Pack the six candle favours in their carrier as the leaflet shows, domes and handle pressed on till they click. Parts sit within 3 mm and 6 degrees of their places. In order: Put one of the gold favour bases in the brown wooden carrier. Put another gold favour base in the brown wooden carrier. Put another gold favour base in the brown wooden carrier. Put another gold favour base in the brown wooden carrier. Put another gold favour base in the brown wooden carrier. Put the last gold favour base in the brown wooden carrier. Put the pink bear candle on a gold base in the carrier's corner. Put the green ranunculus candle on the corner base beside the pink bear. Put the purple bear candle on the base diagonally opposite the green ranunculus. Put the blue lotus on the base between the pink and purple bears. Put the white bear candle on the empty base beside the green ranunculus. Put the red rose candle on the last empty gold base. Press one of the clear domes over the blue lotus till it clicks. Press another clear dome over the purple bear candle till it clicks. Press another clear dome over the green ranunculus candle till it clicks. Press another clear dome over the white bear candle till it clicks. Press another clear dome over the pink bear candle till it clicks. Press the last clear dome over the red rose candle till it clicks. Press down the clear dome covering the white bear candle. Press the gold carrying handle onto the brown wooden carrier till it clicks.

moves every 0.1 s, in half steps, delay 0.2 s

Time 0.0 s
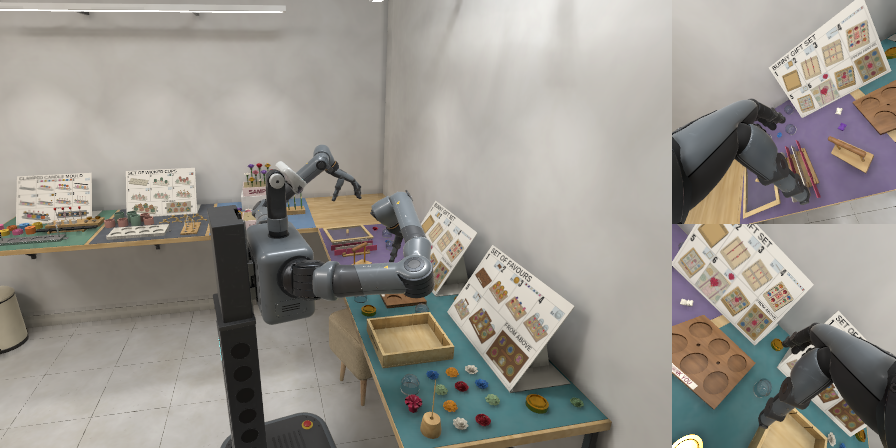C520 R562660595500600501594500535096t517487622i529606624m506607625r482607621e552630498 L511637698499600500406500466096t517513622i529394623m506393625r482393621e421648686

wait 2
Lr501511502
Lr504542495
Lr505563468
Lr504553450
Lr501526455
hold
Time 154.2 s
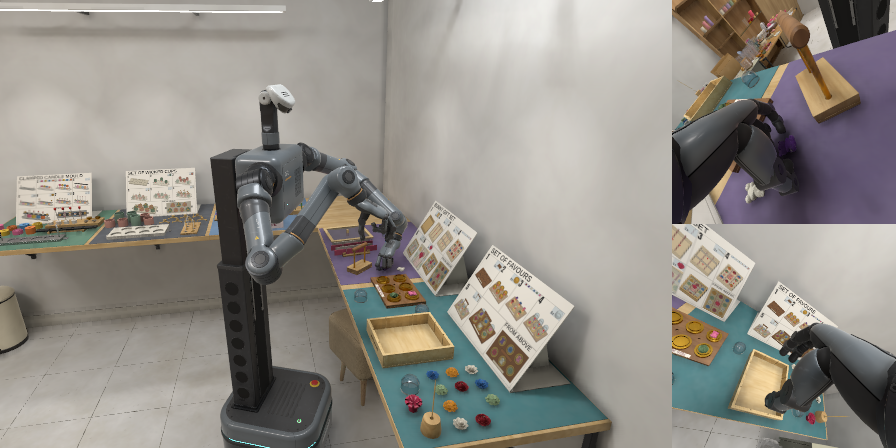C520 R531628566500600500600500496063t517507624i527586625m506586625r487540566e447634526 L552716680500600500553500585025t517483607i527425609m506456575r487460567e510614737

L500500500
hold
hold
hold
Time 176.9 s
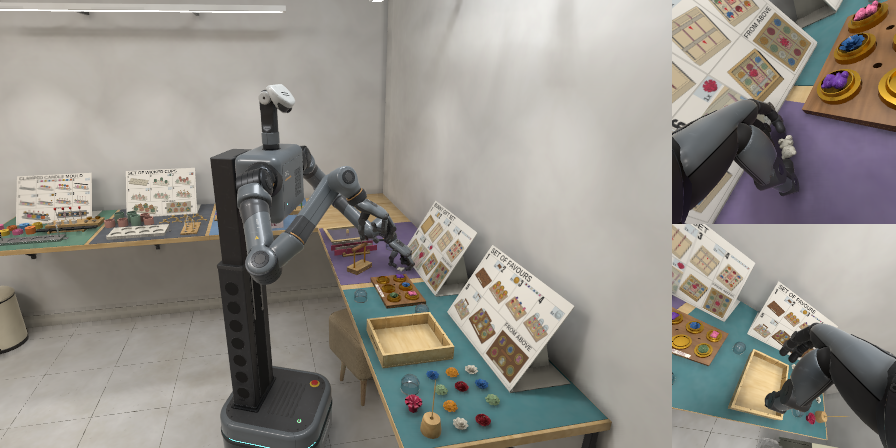C520 R531628566500600500600500496063t517507624i527586625m506586625r487540566e447634526 L571716678500600500409500542026t517483608i527425609m506456575r487460566e484634742

L499510499
L500500500i500500501
L499498501
hold
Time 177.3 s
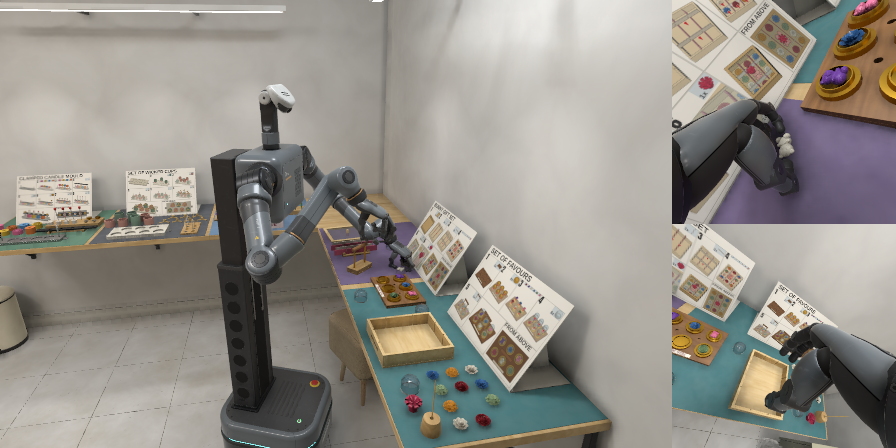C520 R531628566500600500600500496063t517507624i527586625m506586625r487540566e447634526 L571717678500600500409500542026t517483607i527425608m506456575r487460566e484635741

hold
hold
hold
Lt501497500i500503500
Lt500492500i499508500
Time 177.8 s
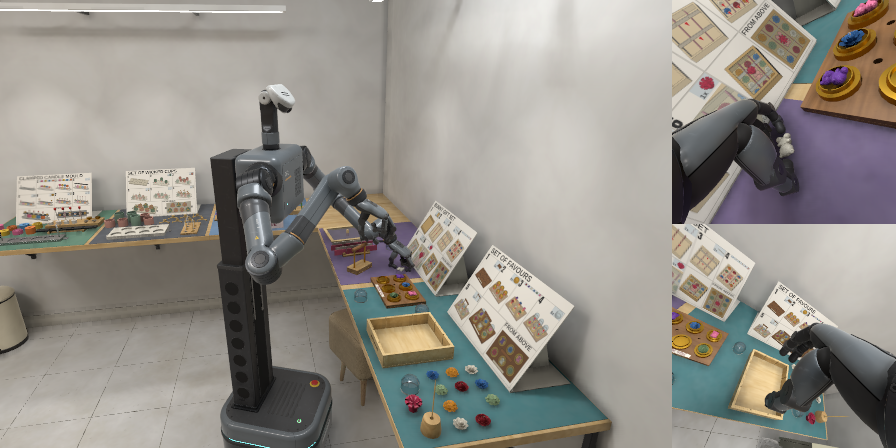C520 R531628566500600500600500496063t517507624i527586625m506586625r487540566e447634526 L571717678500600500409500542026t517483607i527425609m506456575r487460566e484635741

Lt500488500i499512500
Li499512500
Lt500495500i500502500
Lt501504499i500501498
Lt501502498i500503497m500500497r500500497
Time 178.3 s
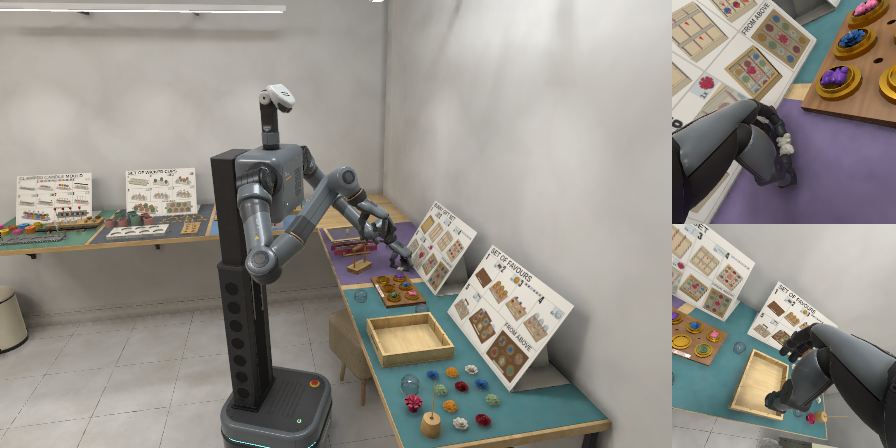C520 R531628566500600500600500496063t517507624i527586625m506586625r487540566e447634526 L571717678500600500409500542014t517475608i526434610m506456575r487460566e484635741

hold
Lt501497499i500504499m500500497r500500497
Li500503500m500500497r500500497
Lm500500497r500500497
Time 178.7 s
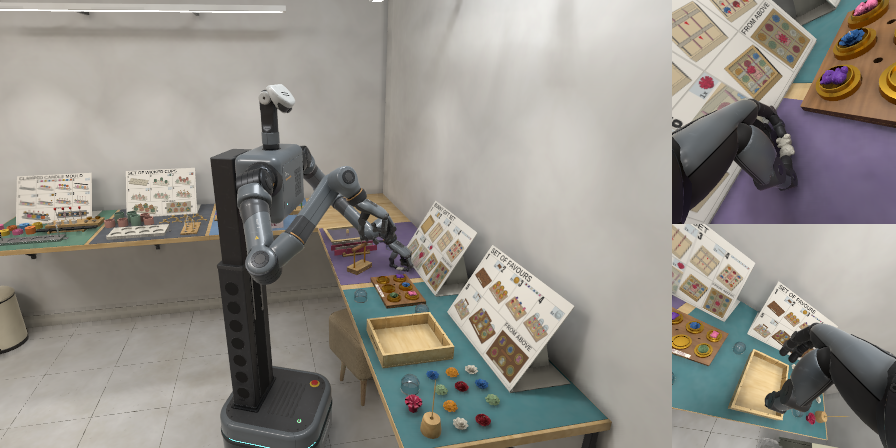C520 R531628566500600500600500496063t517507624i527586625m506586625r487540566e447634526 L571717678500600500409500542016t517478607i526435608m506456573r487460564e484635741

Li500504499m500500497r500500497
Lm500500497r500499497
Lm500500497
L500490500500504500500
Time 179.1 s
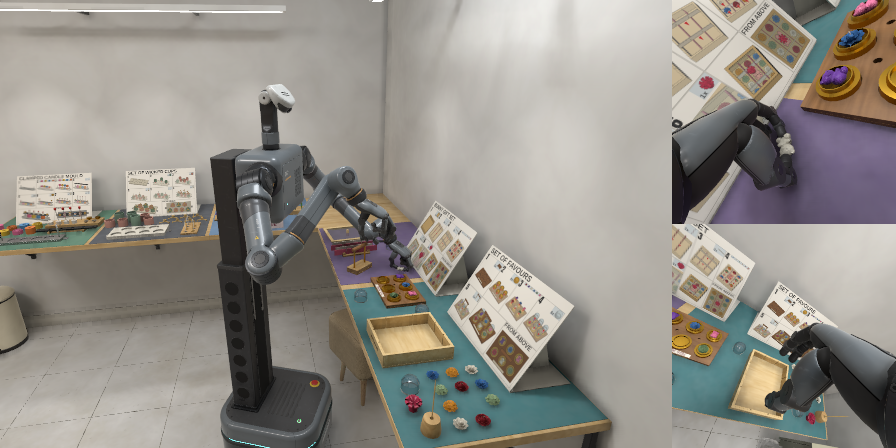C520 R531628566500600500600500496063t517507624i527586625m506586625r487540566e447634526 L571717678500600500409500542014t518476607i526434609m506456569r487460561e484635741

L499480499500510500500t500499500m500500498r500499499
L500474494499520499500
L498472491497528500500
L496470487499534501500
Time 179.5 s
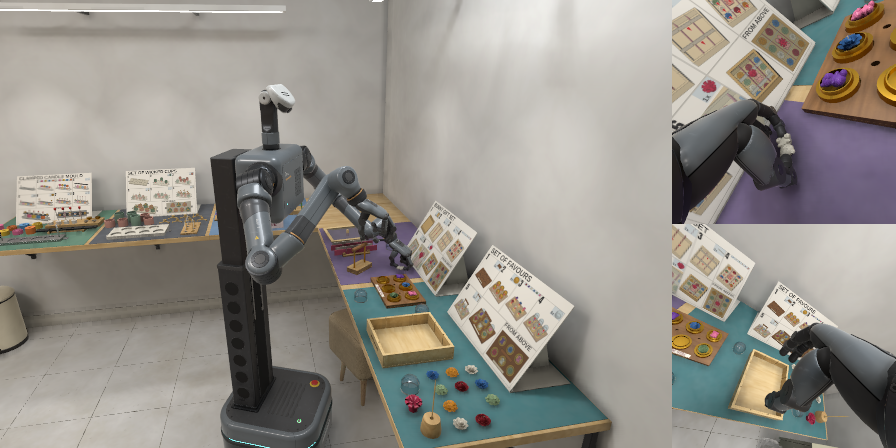C520 R531628566500600500600500496063t517507624i527586625m506586625r487540566e447634526 L571715678500600500411500545014t518476607i526434609m506456566r487459559e485633742

L494472484501536501500
L493474477500538500500
L490478474500538500500
L489482472500538500500
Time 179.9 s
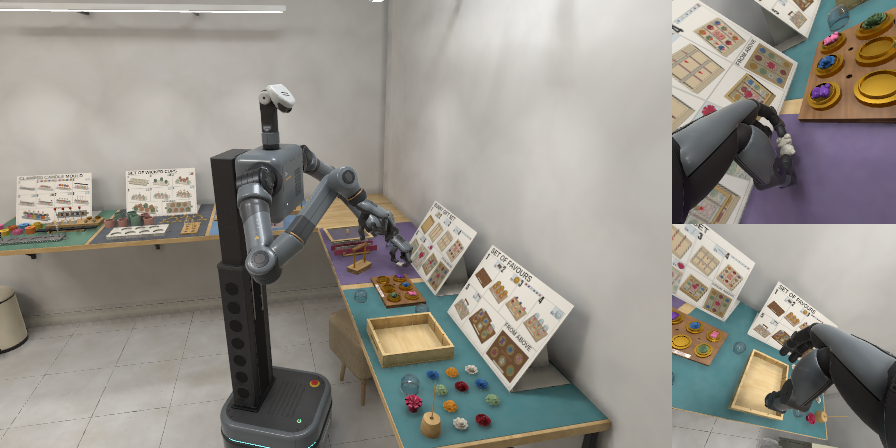C520 R531628566500600500600500496063t517507624i527586625m506586625r487540566e447634526 L570709676500600500424500565014t517476608i526435609m506456565r487458558e492623746

L489484470499538501500
L488486468499538501500
L488488468501538501500
L488492468501536501500
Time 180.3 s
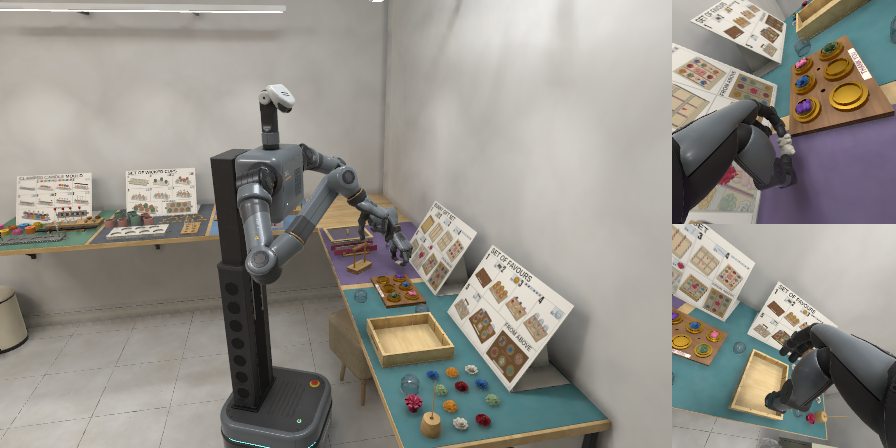C520 R531628566500600500600500496063t517507624i527586625m506586625r487540566e447634526 L568705670501600500446501584014t517476608i526435609m506456565r487458558e500613745

L486492467499536501500
L486494467499538501500
L488494468500538500500
L488496468501538501500t500498498
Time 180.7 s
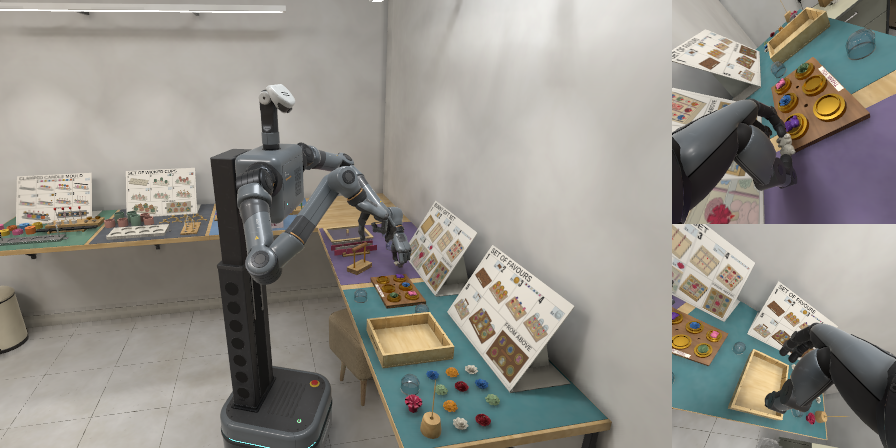C520 R531628566500600500600500496063t517507624i527586625m506586625r487540566e447634526 L565703663500600500471500596014t517476608i526435609m506456565r487458558e507609742

L486498467501538501500
L486500469500538500500
L488498468500538500500
L488498468500536500500
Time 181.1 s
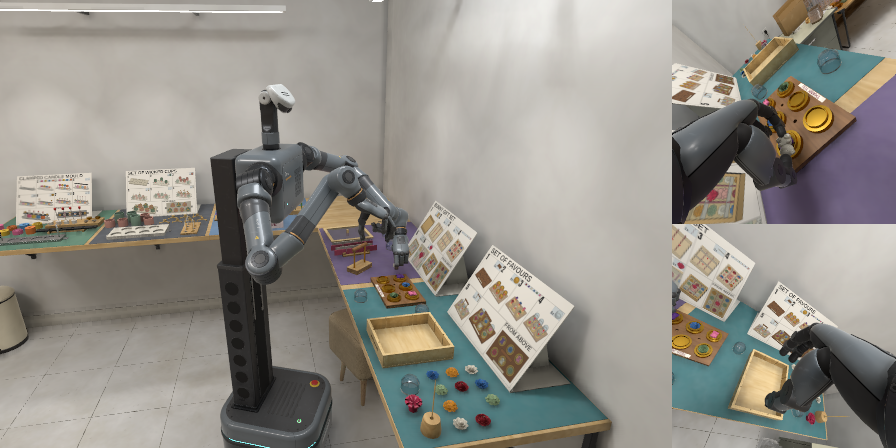C520 R531628566500600500600500496063t517507624i527586625m506586625r487540566e447634526 L562703656500600500500500600014t517475607i526435609m506456565r487458558e511611737

L486500469500536500500
L488502468500538500500e523508463
L486502467501538501500
L486502467501536501500
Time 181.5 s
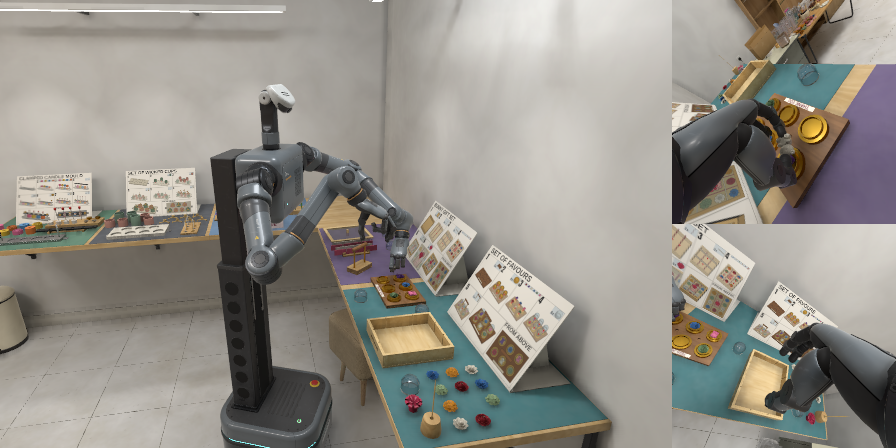C520 R531628566500600500600500496063t517507624i527586625m506586625r487540566e447634526 L559703649500600500528500596014t517475607i526435609m506456565r487458558e515615730

L486502469500536500500
L486504469500538500500
L486504469500538500500
L486504467500536500500
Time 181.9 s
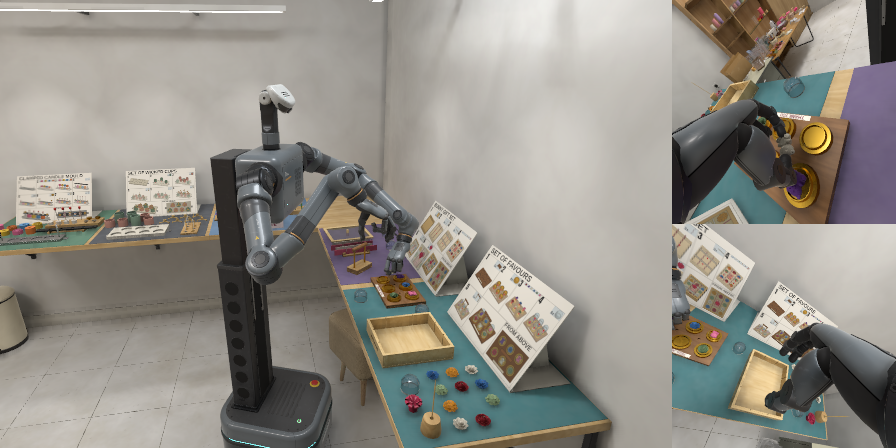C520 R531628566500600500600500496063t517507624i527586625m506586625r487540566e447634526 L557703642500600500554500584014t517475607i526435609m506456565r487458558e520617721

L486506467500536500500
L488506468500538500500
L486506469500536500500
L488508471500534500500
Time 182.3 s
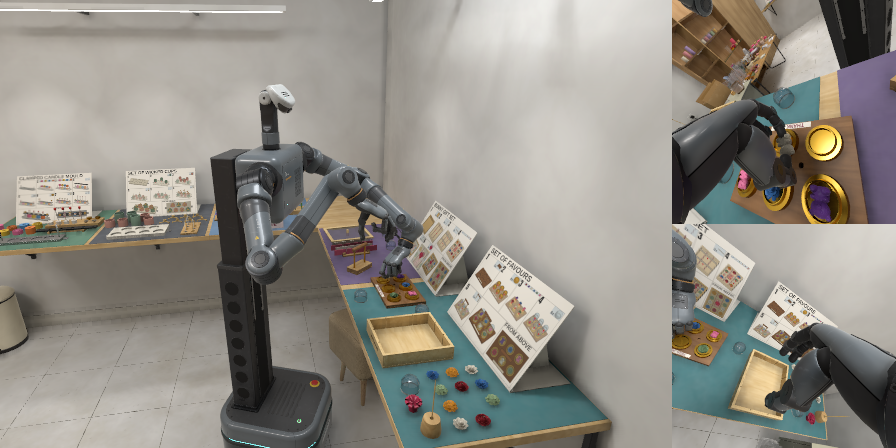C520 R531628566500600500600500496063t517507624i527586625m506586625r487540566e447634526 L554704635500600499575500566014t517475607i526435609m506456565r487458558e524620711

L489508475501532499500
L491508481501526499500e508498458
L494506487500518500500
L498504494500508500500
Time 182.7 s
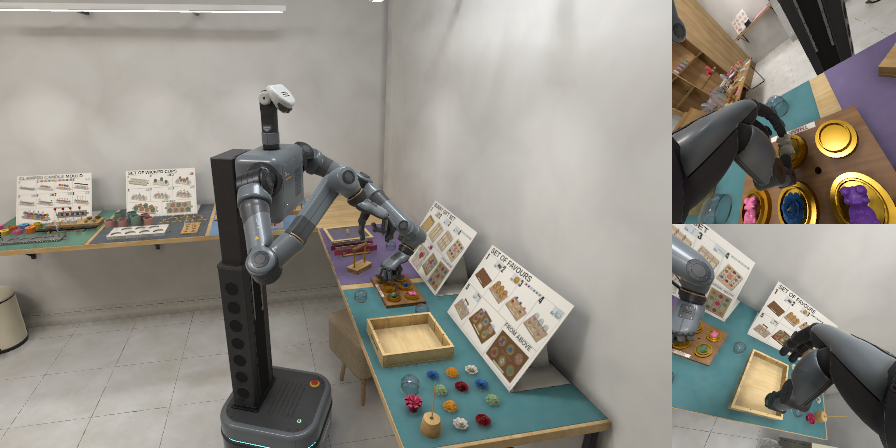C520 R531628566500600500600500496063t517507624i527586625m506586625r487540566e447634526 L551706629500600500590500543014t517475607i526435609m506456565r487458558e526621699

L499502499
hold
hold
L499504499500502500500
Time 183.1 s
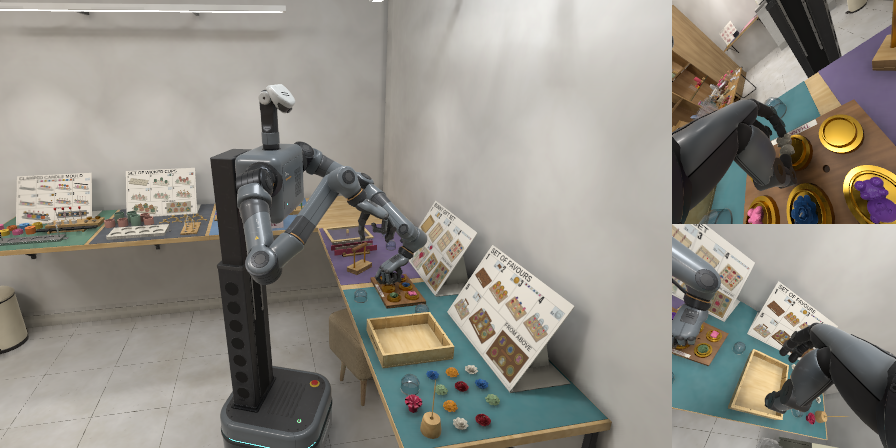C520 R531628566500600500600500496063t517507624i527586625m506586625r487540566e447634526 L551707627500600500593500536014t517475607i526435609m506456565r487458558e526621695

L499510499
L499512499
L499512499
L499510499
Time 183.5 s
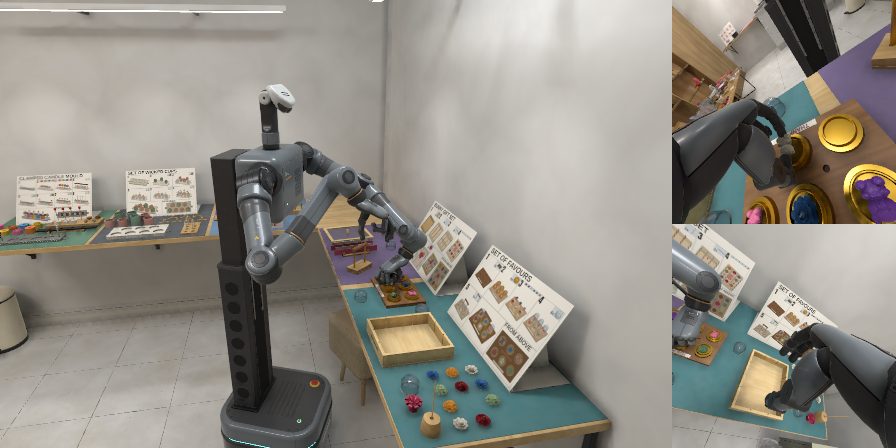C520 R531628566500600500600500496063t517507624i527586625m506586625r487540566e447634526 L551708627500600500594500535014t517475607i526435609m506456565r487458558e526622694

L500508500t500499499i500503499
Lt500499500i500501500
Lt500501500i500499500
Lt500502500i500499500
